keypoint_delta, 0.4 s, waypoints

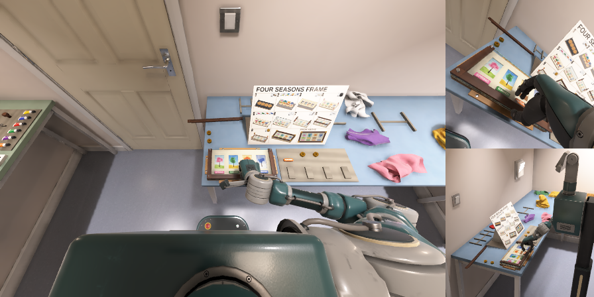R 89 640 209, 0 100 1, -1 -1 100, 32, tips 15 24 124, 23 70 125, 6 70 125, -10 40 66, -21 39 59. Base. Head 0 62. Camera 1493, 0 88 47, 100 0 0

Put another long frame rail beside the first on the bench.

R497533503501500495499500504t500500500i500500500m500501501r500500500l500500500 B500500500
